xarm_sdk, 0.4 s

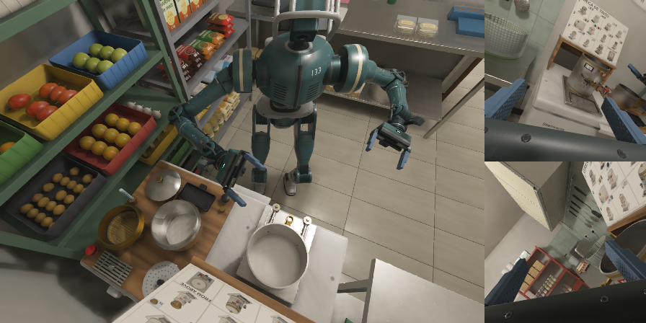R 565 -178 315, 73 63 25, 61 -45 -65, 110. L 403 286 207, 86 -51 -7, -48 -84 25, 110. Base. Camera 831 -164 863, -53 -6 -84, -3 100 -6
right.set_servo_cartesian([565.1, -177.9, 315.1, -68.8, -45.6, -64.7])
right.set_gripper_position(850)
left.set_servo_cartesian([403.4, 286.3, 207.4, 105.4, -74.8, 44.5])
left.set_gripper_position(850)
base.move(0.0, 0.0, 0.0)

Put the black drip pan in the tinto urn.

right.set_servo_cartesian([588.8, -239.4, 264.7, -103.4, -50.4, -58.8])
left.set_servo_cartesian([403.4, 286.4, 207.4, 105.4, -74.8, 44.5])
